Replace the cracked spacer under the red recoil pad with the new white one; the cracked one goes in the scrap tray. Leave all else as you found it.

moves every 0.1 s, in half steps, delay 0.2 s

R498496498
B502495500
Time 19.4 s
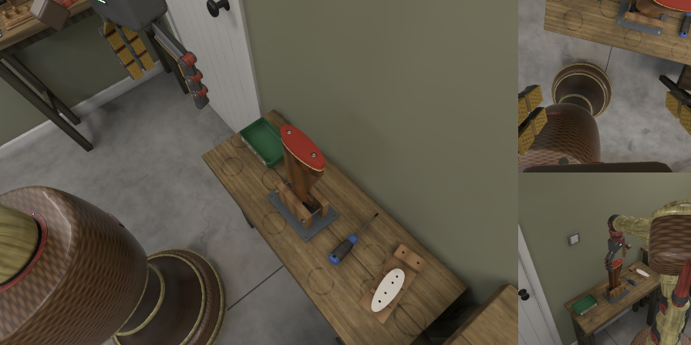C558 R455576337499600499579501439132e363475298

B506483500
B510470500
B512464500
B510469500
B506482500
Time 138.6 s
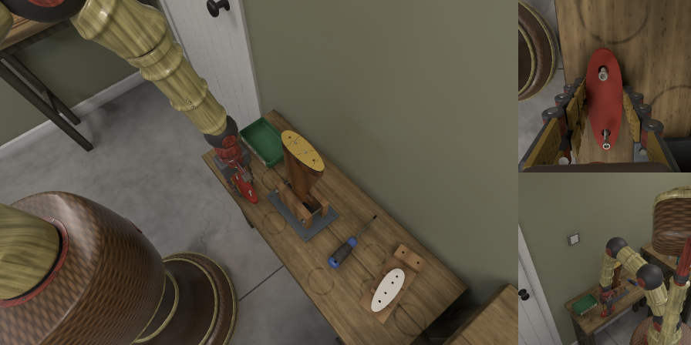C558 R460698357500600500580500559040e433529338

R498496498
hold
hold
hold
hold
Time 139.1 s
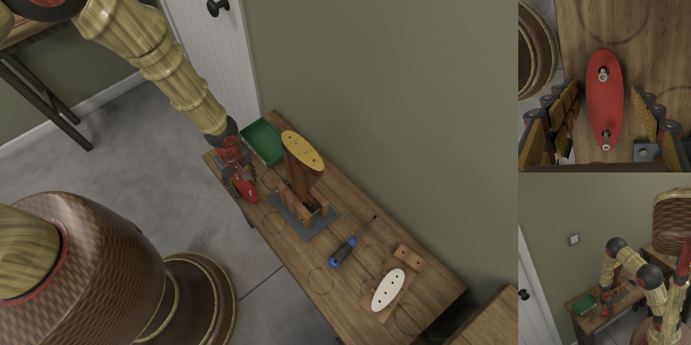C558 R460698357500600500580500559064e433529338

hold
R500484498
R500468498
R500442498
R498420498500500500496
R500402500
R500392498
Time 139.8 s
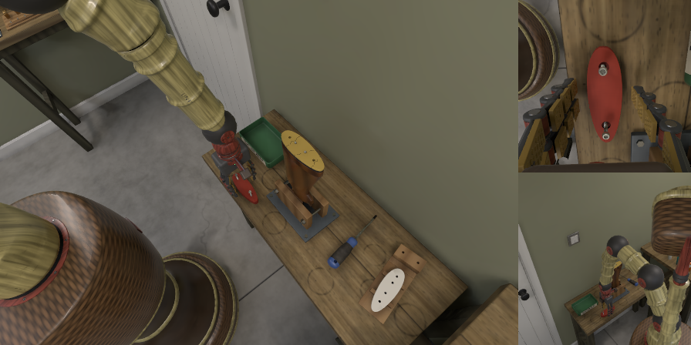C558 R460690357500600500580500559064e428520334

R504386497
R505384497
R509384496
R513384493
R517384493
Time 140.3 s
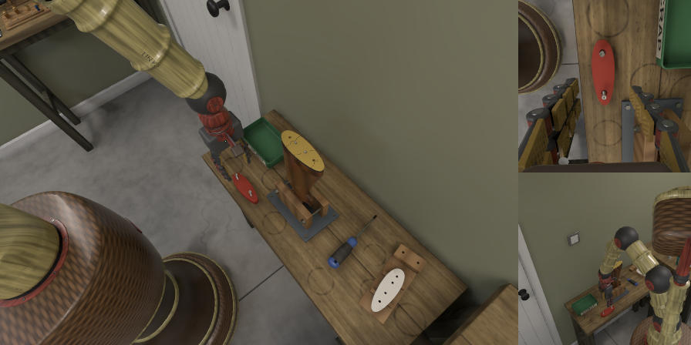C558 R461665357500600501580499559060e418504326

R523386491
R528388488
R536390485
R543394483
R551398479
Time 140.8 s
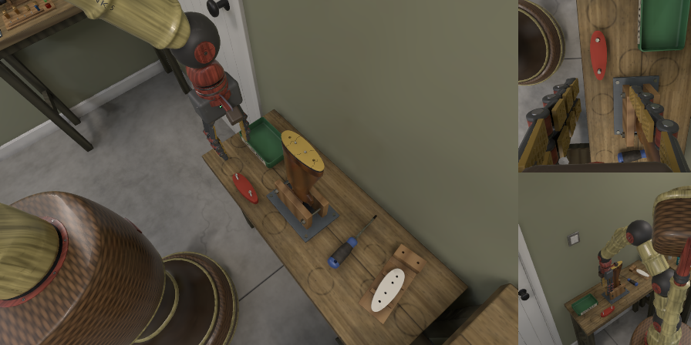C558 R466635355500600501580499559060e405489314

R562408475
R574420471
R585442466
R593464465
R593496465
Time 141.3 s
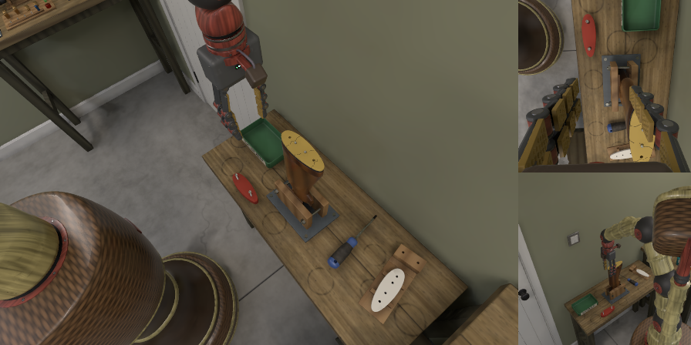C558 R481610349500600501580500559060e402484307

R583524467
R556548476
R532560485499500496500
R511556494
R500544500
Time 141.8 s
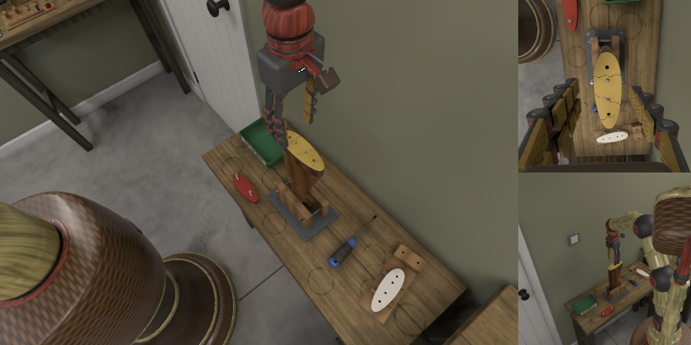C558 R504613340499600501580501559060e419492308

R496528501
R496516499
Re516500509
hold
hold
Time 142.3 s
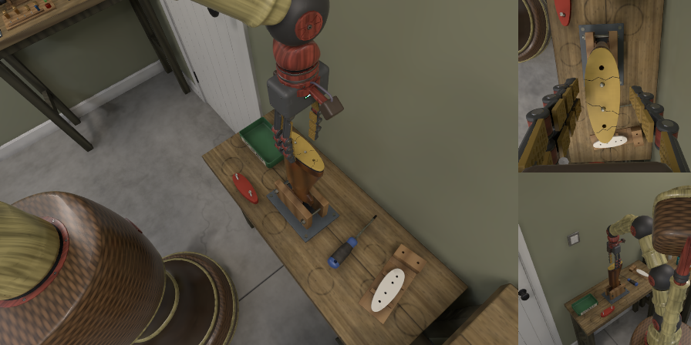C558 R505623340500600500580500559060e422494309

R496498501
hold
hold
R498496498500500500475
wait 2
R496496501
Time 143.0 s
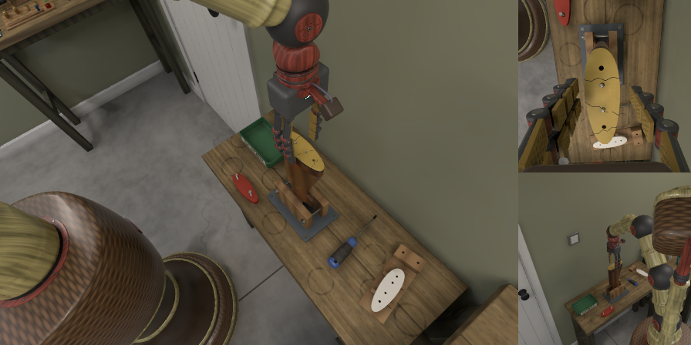C558 R505623340500600500580500559060e422494309

hold
hold
hold
hold
hold
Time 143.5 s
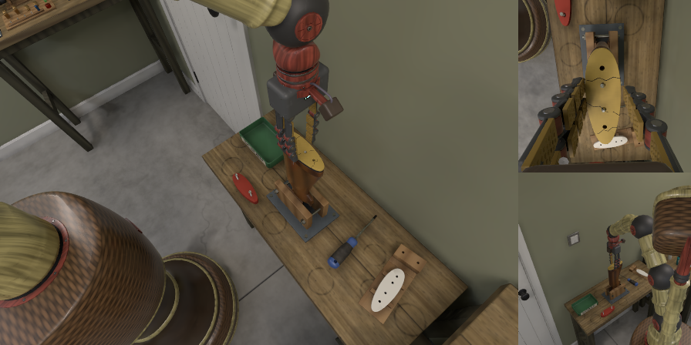C558 R504623340500600500580500560042e422494309

R500498502500500500491
hold
hold
hold
hold
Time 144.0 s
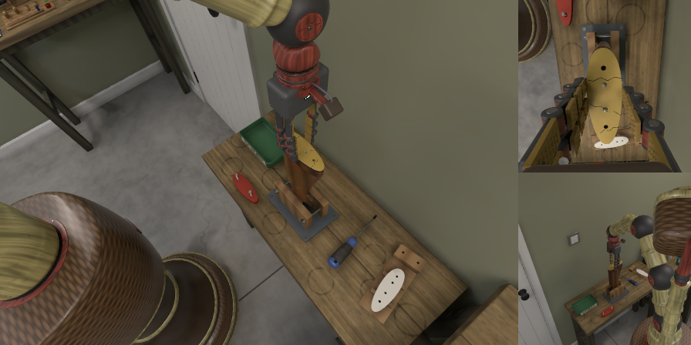C558 R504623340499600500580501560041e423495309

hold
R500498502502500498500
hold
hold
R500492502
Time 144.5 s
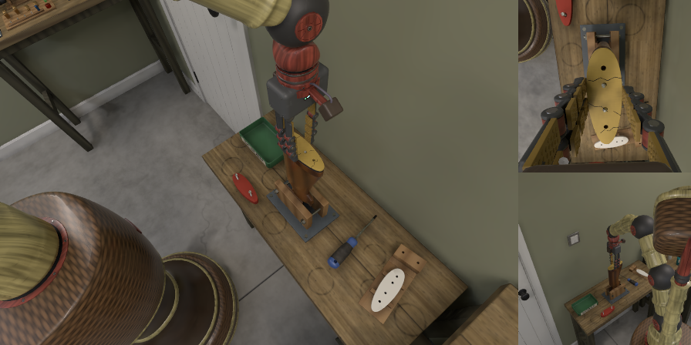C558 R504623340500600500580500560041e423494309

R500486502
R498472502
R494458501
R476450503
R450454506
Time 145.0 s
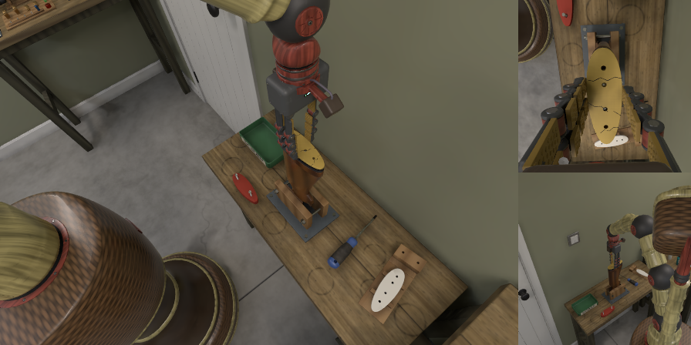C558 R504620340500600500580500560041e422494309

R423470514
R407492523
R406520537
R414540548
R428556559
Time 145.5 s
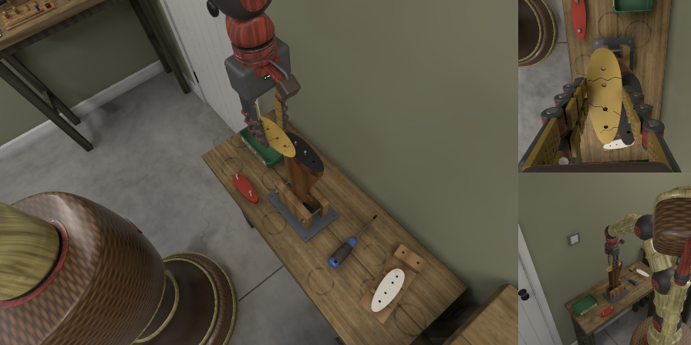C558 R488614344501600500580499559041e409486307

R440562567
R454568575
R467570578
R479572580
R488574580
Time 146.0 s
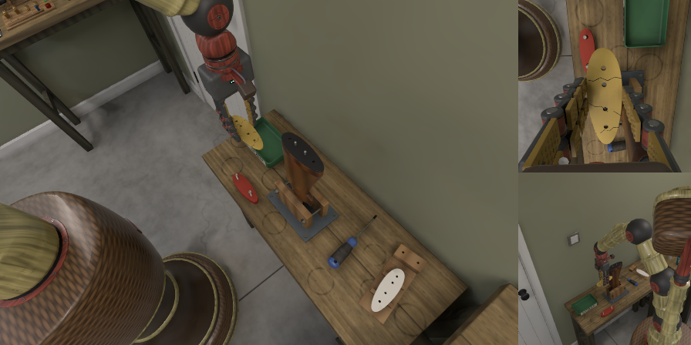C558 R471632364501600499580500559041e408491319

R498576580
R506576578502498500500
R514578577
R517582574
R520586567
